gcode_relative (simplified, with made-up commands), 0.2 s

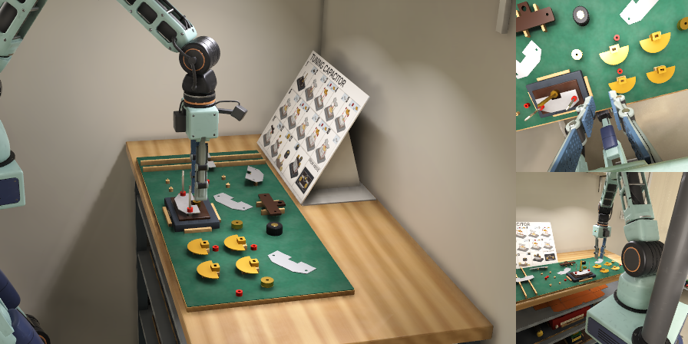R 421 -273 135, 0 0 -100, -22 -97 0, 28. Base. Camera -244 -1776 851, 44 81 -38, 89 -46 3

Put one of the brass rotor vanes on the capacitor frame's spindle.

G91 G1 X-4.7 Y-27.9 Z-26.4
